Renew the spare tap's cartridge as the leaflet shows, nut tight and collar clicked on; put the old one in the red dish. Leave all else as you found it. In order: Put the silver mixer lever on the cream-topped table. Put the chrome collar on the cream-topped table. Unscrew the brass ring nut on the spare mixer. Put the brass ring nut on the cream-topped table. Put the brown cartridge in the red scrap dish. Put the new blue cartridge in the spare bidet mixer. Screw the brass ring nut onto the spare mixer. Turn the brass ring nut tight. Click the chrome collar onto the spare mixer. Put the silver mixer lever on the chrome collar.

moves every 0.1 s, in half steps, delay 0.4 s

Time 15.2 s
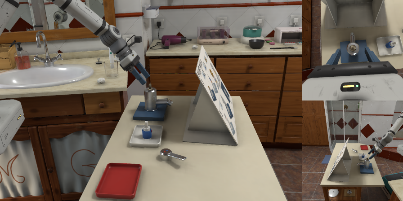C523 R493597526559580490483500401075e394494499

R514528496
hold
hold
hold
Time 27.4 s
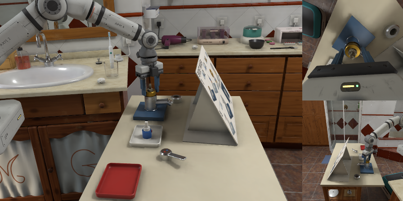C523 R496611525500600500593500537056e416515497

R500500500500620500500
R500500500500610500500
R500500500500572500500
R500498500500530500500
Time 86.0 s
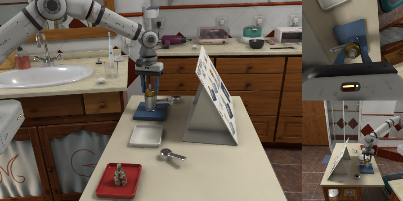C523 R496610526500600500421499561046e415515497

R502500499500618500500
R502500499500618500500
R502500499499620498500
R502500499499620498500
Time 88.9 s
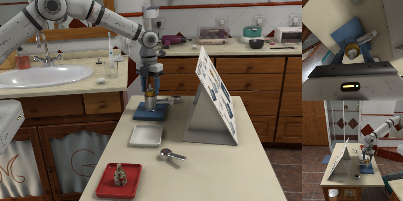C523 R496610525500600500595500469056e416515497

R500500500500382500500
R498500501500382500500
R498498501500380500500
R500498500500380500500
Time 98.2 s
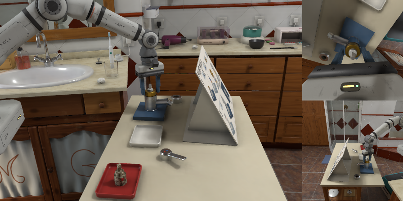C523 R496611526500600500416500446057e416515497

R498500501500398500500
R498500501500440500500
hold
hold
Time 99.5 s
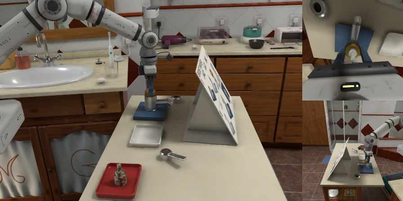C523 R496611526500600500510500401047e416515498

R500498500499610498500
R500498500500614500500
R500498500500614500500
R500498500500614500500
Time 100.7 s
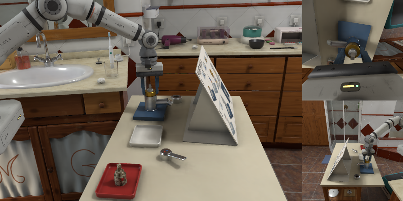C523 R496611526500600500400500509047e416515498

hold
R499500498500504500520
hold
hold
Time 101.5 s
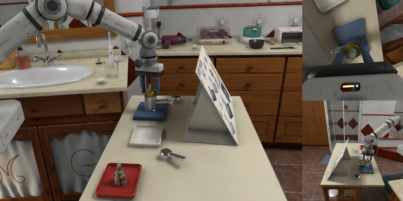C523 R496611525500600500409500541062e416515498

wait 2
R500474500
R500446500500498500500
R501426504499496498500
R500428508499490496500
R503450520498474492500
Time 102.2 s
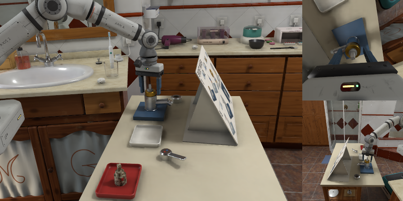C523 R496610526500600500409500541067e415514497

R504474530497458488510
R507504548493438483500
R510522560490424478500
R513536565485416475500
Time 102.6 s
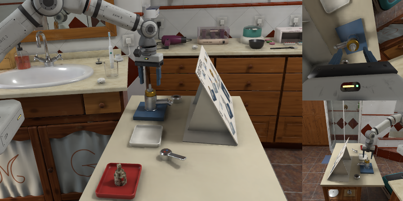C523 R496597527502600500407502536067e412509497

R518538561481414474500
R528540557476414473500
R537540552474414472500
R549542545470416473500
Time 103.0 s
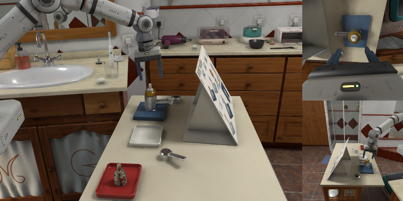C523 R498598536515599498401515492077e409509503

R560542538466418472500
R570544531459422472500
R573542526457426472500
R565534520463440477500
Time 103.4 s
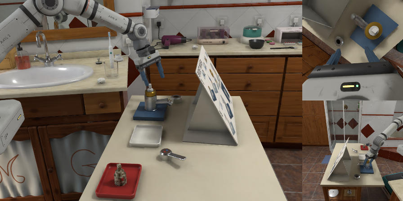C523 R505607549537593496434524429077e410515510

R549524514470454481500
R529512507482474488500
hold
hold
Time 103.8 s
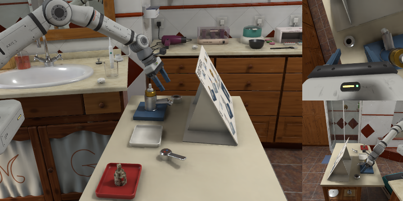C523 R519616554555584495481507402077e415526515

hold
hold
R508520500500502500497
R518542499
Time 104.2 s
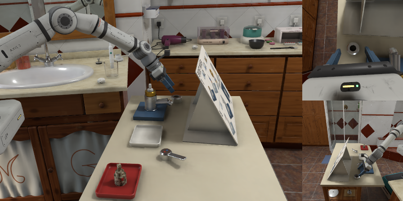C523 R523618555559580495492500400077e416529516

R524556498
R522548496
R518540497
R516534498
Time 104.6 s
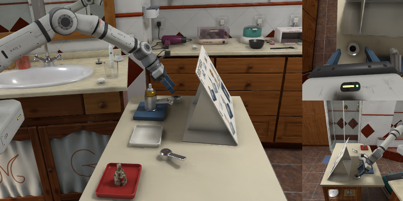C523 R524621555559580495491500400074e417533517

R510522499
hold
hold
R498498501500498500468
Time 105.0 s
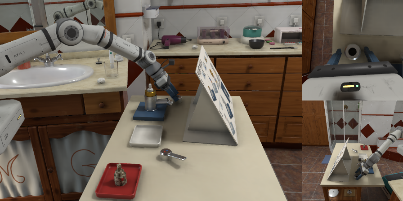C523 R529630555559580495491500400074e421542517

hold
R500498500500500500500
hold
hold
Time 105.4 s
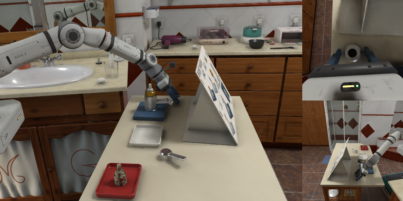C523 R529631555559580495492500400074e421543517

hold
hold
hold
R499474498
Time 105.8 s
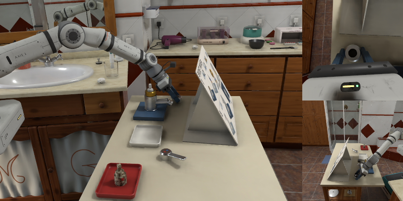C523 R529631555559580495492500400052e421543517

R497444497
R489412490
R478404479500502500500
R464406464
R452416451500504500500
R441426443501504502500
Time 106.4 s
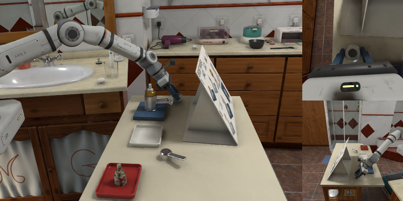C523 R529624554559580495492500400051e419536516

R436432438501506502500
R433436435499506502500
R434438433498506501500
R438442438498506501500
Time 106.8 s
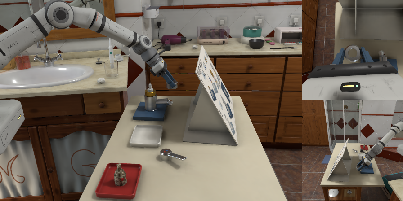C523 R519605545560580494490500401051e411516510

R443452443500506500500
R455476456
R468502467501504502500
R480528480
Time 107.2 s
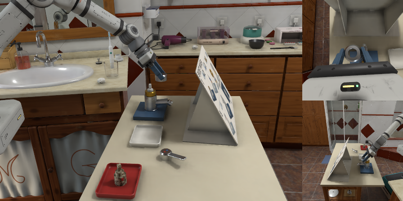C523 R508594534559580492487500401051e399499501

R491538490
R495530497
hold
hold
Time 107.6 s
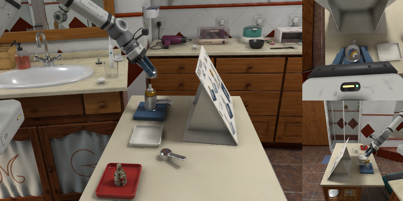C523 R499590526559580490484500401051e394493497

hold
hold
R500502500
R500506500
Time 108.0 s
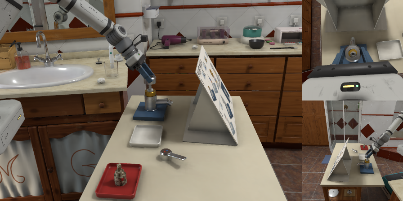C523 R498595525559580490483500401051e396494498

R500510500
R500512500
R500512500
R500512500
R500512500
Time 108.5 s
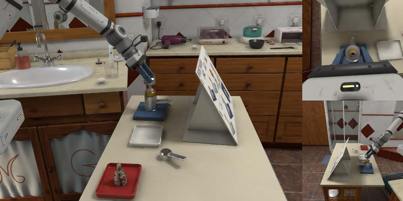C523 R498596525559580490483500401051e396495498

R500512500
R499510498
R499510498
R498512501
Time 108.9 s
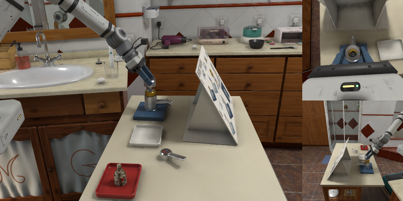C523 R499599525559580490483500401051e397496499

R498512501
R500512500
R500512500
R500512500
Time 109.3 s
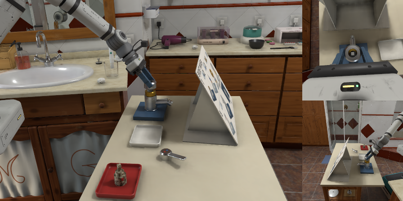C523 R498601525559580490483500401051e398497499

R500512500
R500510500
R498512501
R498512501
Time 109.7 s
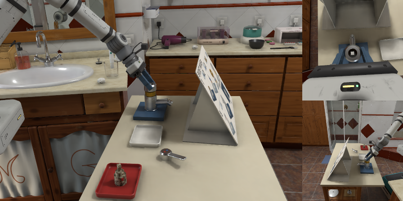C523 R499604525559580490483500401051e399498500

R500512500
R499512498
R499512498
R500510500
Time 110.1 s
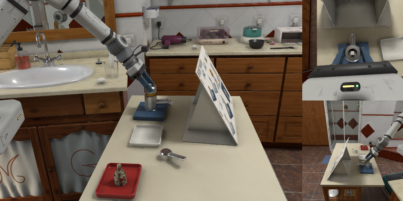C523 R498606525559580490483500401051e400499500

R500510500
R500512500
R500514500
R500520500
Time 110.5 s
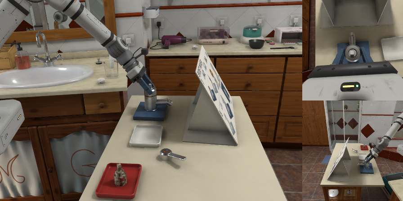C523 R499609525559580490483500401051e401500501

R500524500
R500528500
R500532500
R500536500
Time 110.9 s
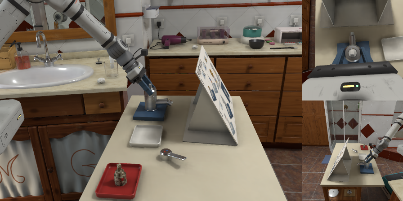C523 R498609525559580490483500401051e402500501

R502502501501500502500
R502500499
R502498499501500502500
hold
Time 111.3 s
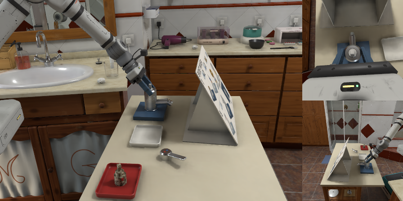C523 R498609525560579490483500401052e402501501

hold
hold
R500500500
hold
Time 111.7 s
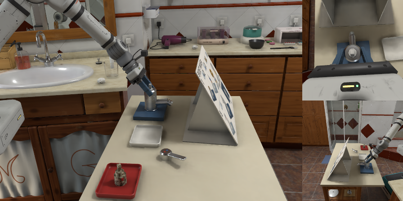C523 R498610525559580490483500401051e402501501

hold
hold
R500500500500500500520
hold
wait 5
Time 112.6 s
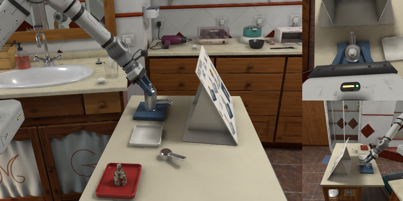C523 R498610525559580490483500401061e402501501

hold
R500470500501500502500
R501440498
R500418494500502500500
R500426485
R504448468500506500500
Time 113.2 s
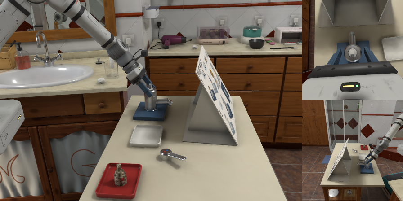C523 R498610525559580490483500401071e401500501

R506474447500510500495
R508504419501516502500
R509524400501520502500
R509536388501522502500
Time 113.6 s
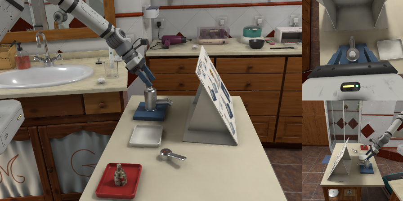C523 R499595523559580489482500402071e395494497

R510538383500522500500
R510536383500522500500
R508538384500524500500
R508536384499524502500
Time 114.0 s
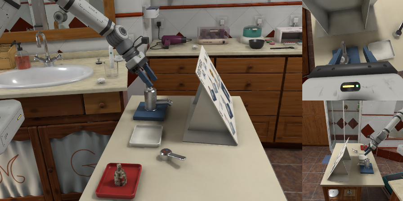C523 R500597506556581483471500404066e398494490

R508536384499524502500
R510536383500524500500
R509538386500524500500
R509536386500522500500
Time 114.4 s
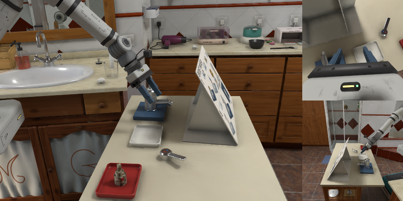C523 R502604483553581475456501410066e403496483

R508534388500520500500
R507530403500518500500
R506522428500514500500
R502512462500508500500
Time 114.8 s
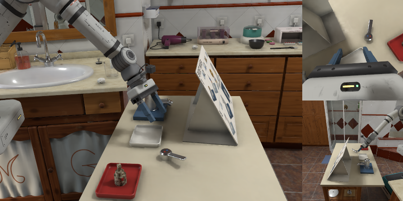C523 R504612460547582467442500418066e409501474

R500502485
R499500498
hold
hold
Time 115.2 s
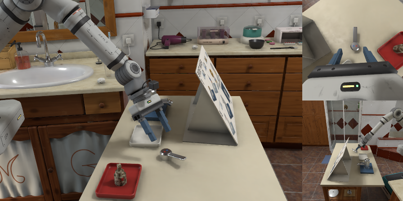C523 R505617442543582462433500425066e413505467

R507520494500500500495
R513542488
R516556483
R517548485
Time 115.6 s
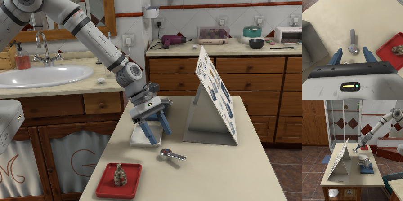C523 R505618441543582462433500426066e413505467

R513540488
R512534491
R507522494
R501506498500500500500
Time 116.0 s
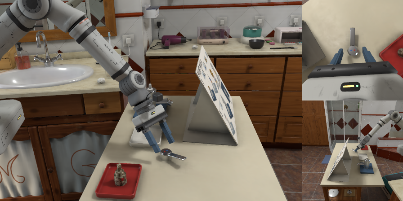C523 R508627438543582462433500426061e418512465

hold
R500498500500500500468
hold
R500500500
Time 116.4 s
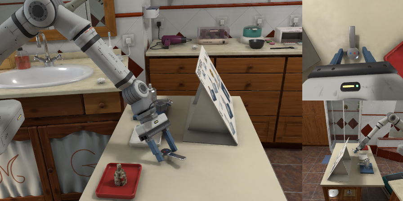C523 R510632437543582462433500426061e421516464

hold
hold
hold
hold
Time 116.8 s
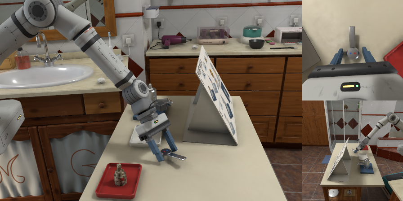C523 R510631437543582462433500426052e421516464

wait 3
R500470500
R499440504
R499414519500496500500
R493412537500494500500
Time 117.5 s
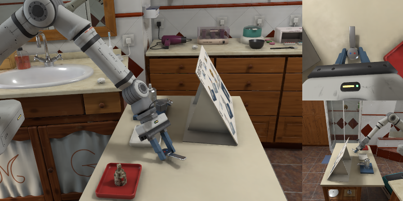C523 R510632437543582462433500426039e421516464

R492422562500488500500
R489436584500484500500
R487450601500480500500
R488458609500478500500
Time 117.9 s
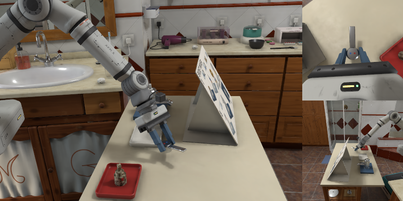C523 R510620439543582462434500425039e415507466

R486462611500476500500
R484462612500476500500
R485462614500478500500
R485462614500476500500
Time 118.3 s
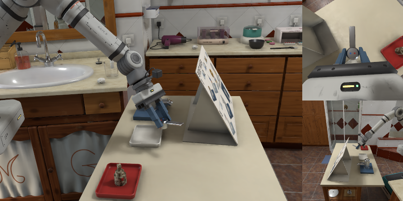C523 R507607460548582468445500416039e407499474

R487462613500476500500
R484462612500476500500
R485462614500476500500
R485462614500476500500
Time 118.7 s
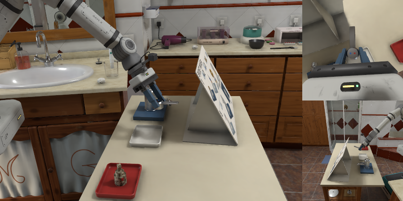C523 R505600480552582475457500410039e401494482

R486464609502478501500
R486470603502480501500
R489486584500482500500
R492510562500486500500
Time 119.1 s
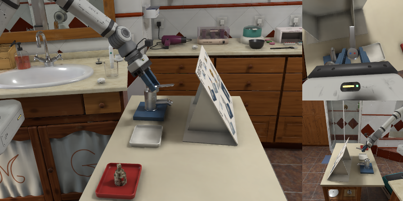C523 R502592502555582484473499404039e396492490

R495534535500492500500
R496544518
R497532505
R501512502
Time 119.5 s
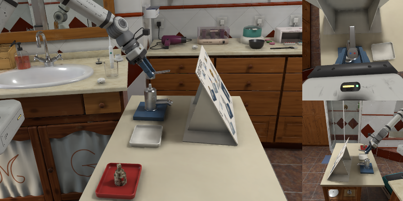C523 R499588521557582492486499401039e394492495

hold
hold
R499502498
R498506499
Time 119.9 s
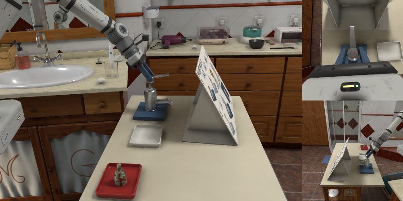C523 R499595525557582493489500401039e396494497

R498510501
R500512500
R500512500
R499510498
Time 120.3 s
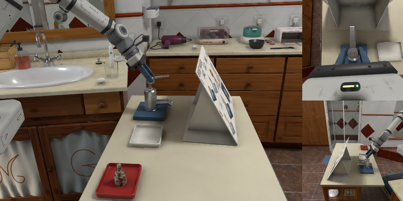C523 R499596525557582493489500401039e396494497

R500512500
R500512500
R500510500
R500510500
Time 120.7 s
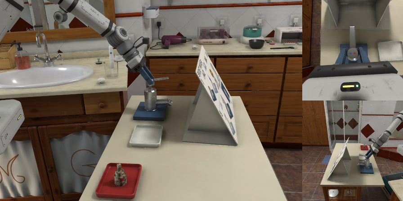C523 R499598525557582493489500401039e397495498

R500510500
R500512500
R500510500
hold
